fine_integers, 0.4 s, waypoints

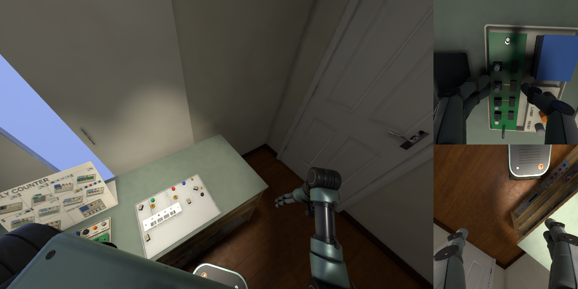R 452 -259 1014, 0 0 -100, 0 100 0, 126, tips 0 -75 146, 12 74 147, -12 74 147. L 82 696 819, -1 -4 -100, 76 65 -3, 51, tips 0 35 145, 12 -34 146, -12 -34 147. Base. Head 14 46. Camera 130 21 1664, 68 16 -72, 23 -97 0
45166,-25878,101380,0,-31409,6,12610,0,-7490,14558,1152,7364,14674,-1151,7364,14674,8248,69562,81860,13121,28447,-567,5122,0,3451,14529,1152,-3407,14636,-1151,-3355,14654,0,0,0,2369,8012

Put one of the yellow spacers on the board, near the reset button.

45173,-25884,101378,0,-31406,-12,12610,0,-7487,14560,1151,7361,14675,-1152,7360,14675,8294,69545,85538,13092,28390,-500,5084,0,3433,14531,1152,-3418,14634,-1151,-3353,14657,-8,8,1,2366,8014
